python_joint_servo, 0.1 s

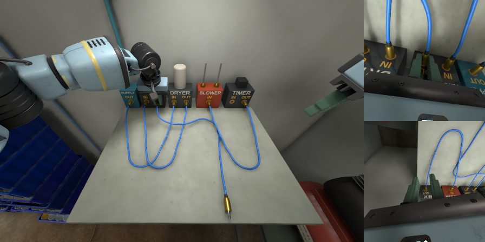R joints 147 71 -83 120 -76 98 -146, 443 -326 191, 26 9 -96, -31 95 0, 25. L joints 132 19 -100 71 -91 78 -127, 665 108 47, 26 0 -97, 0 100 0, 14. Torso joints 335. Base. Head 0 45. Camera 218 0 377, 70 0 -71, 0 -100 0
right.servo_j([2.559, 1.234, -1.452, 2.092, -1.330, 1.710, -2.549])
right.gripper.move(0.025)
left.servo_j([2.303, 0.328, -1.739, 1.247, -1.587, 1.354, -2.217])
left.gripper.move(0.014)
torso.move(0.335)
base.move(0.000, 0.000, 0.000)
head.move(0.000, 0.793)

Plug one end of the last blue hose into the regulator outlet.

left.servo_j([2.304, 0.330, -1.740, 1.253, -1.590, 1.351, -2.212])
left.gripper.move(0.000)
